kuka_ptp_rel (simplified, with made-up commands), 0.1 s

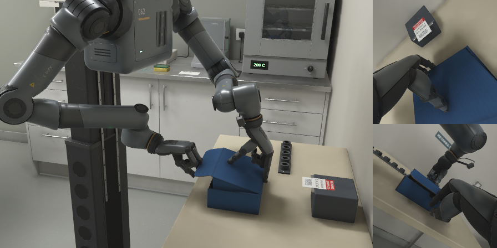R joints -30 39 -50 130 110 41 -99, 310 -65 57, 54 9 -84, 82 14 55, 0, tips 14 34 122, 24 51 125, 6 44 75, -13 40 66. L joints 33 20 -62 98 24 -95 86, 458 -15 77, -39 -7 -92, -87 -28 40, 68, tips 17 11 122, 29 -104 124, 6 -43 75, -13 -40 67. Torso joints 849. Base. Camera 757 -1067 613, -41 85 -35, 90 44 1

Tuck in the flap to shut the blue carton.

R: PTP_REL {A1 2.25, A2 0.74, A3 1.05, A4 1.42, A5 8.41, A6 2.58, A7 -5.26}
L: PTP_REL {A1 0.80, A2 -0.73, A3 1.99, A4 -1.73, A5 3.53, A6 -1.08, A7 -1.81}
L: GRIP(67.2)
